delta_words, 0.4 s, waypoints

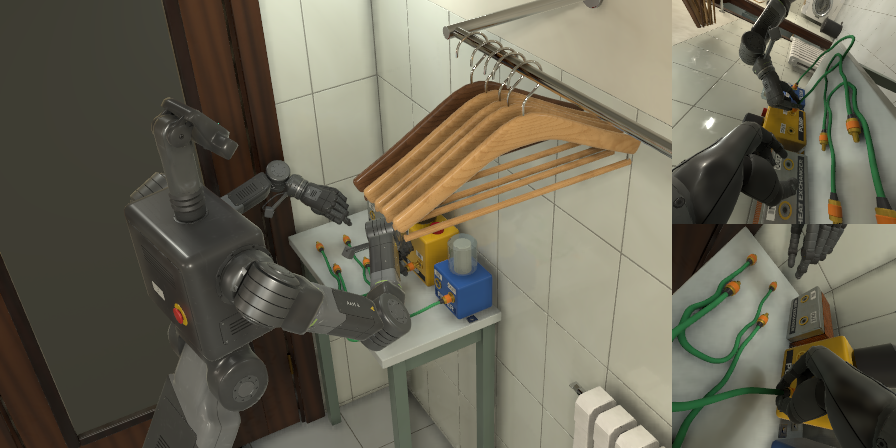R 38 1303 1679, 33 94 -2, -9 5 99, 0, tips 10 35 123, 17 52 125, 7 45 63, -10 43 56, -22 42 51. L -112 1256 1858, 58 80 13, -61 33 72, 19, tips 15 -23 124, 15 -70 125, 6 -44 75, -10 -40 66, -22 -39 60. Base. Camera 2163, -6 56 83, 99 10 0

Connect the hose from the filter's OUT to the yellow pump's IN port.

R right 3 up 1 tipaway 0 open 1t507528489i505472485m500500500r500500500l501500501 L up 1 near 1 tipaway 0 open 1t500500500i500500500m500500500r500500499l500500500 B500500500
